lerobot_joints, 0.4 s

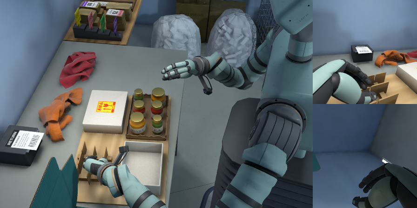R joints 26 12 -40 134 11 -29 -2, 377 84 346, 77 61 -15, -19 45 88, 19, tips 13 24 104, 18 55 105, 4 55 106. L joints 17 57 -15 103 75 -43 65, 531 282 112, 21 -71 -67, -96 -27 -1, 15, tips 13 -26 104, 18 -53 105, 4 -53 105. Torso joints 262. Base. Camera 128 831 1037, 25 -65 -72, -94 -35 -1
{"right_j1.pos": 26.0, "right_j2.pos": 11.8, "right_j3.pos": -39.9, "right_j4.pos": 134.4, "right_j5.pos": 10.8, "right_j6.pos": -28.5, "right_j7.pos": -1.9, "right_grip.pos": 23, "right_thumb_x.pos": 13.0, "right_thumb_y.pos": 23.6, "right_thumb_z.pos": 104.4, "right_index_x.pos": 17.7, "right_index_y.pos": 54.9, "right_index_z.pos": 105.4, "right_middle_x.pos": 3.5, "right_middle_y.pos": 55.2, "right_middle_z.pos": 105.6, "left_j1.pos": 16.8, "left_j2.pos": 56.6, "left_j3.pos": -14.8, "left_j4.pos": 103.0, "left_j5.pos": 75.1, "left_j6.pos": -42.9, "left_j7.pos": 64.7, "left_grip.pos": 18, "left_thumb_x.pos": 12.9, "left_thumb_y.pos": -25.7, "left_thumb_z.pos": 104.4, "left_index_x.pos": 17.7, "left_index_y.pos": -52.5, "left_index_z.pos": 105.0, "left_middle_x.pos": 3.5, "left_middle_y.pos": -53.2, "left_middle_z.pos": 105.4, "t1.pos": 261.7, "forward.pos": 0.0, "left.pos": 0.0, "turn_left.pos": 0.0}

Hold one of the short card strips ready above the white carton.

{"right_j1.pos": 26.0, "right_j2.pos": 11.9, "right_j3.pos": -39.9, "right_j4.pos": 134.3, "right_j5.pos": 10.9, "right_j6.pos": -28.4, "right_j7.pos": -1.9, "right_grip.pos": 23, "right_thumb_x.pos": 12.3, "right_thumb_y.pos": 23.1, "right_thumb_z.pos": 105.1, "right_index_x.pos": 17.7, "right_index_y.pos": 55.1, "right_index_z.pos": 105.4, "right_middle_x.pos": 3.5, "right_middle_y.pos": 54.8, "right_middle_z.pos": 105.7, "left_j1.pos": 16.6, "left_j2.pos": 56.2, "left_j3.pos": -14.9, "left_j4.pos": 103.0, "left_j5.pos": 74.6, "left_j6.pos": -42.6, "left_j7.pos": 64.6, "left_grip.pos": 18, "left_thumb_x.pos": 12.8, "left_thumb_y.pos": -25.8, "left_thumb_z.pos": 105.0, "left_index_x.pos": 17.7, "left_index_y.pos": -52.7, "left_index_z.pos": 105.0, "left_middle_x.pos": 3.5, "left_middle_y.pos": -53.6, "left_middle_z.pos": 105.1, "t1.pos": 261.8, "forward.pos": 0.0, "left.pos": 0.0, "turn_left.pos": 0.0}
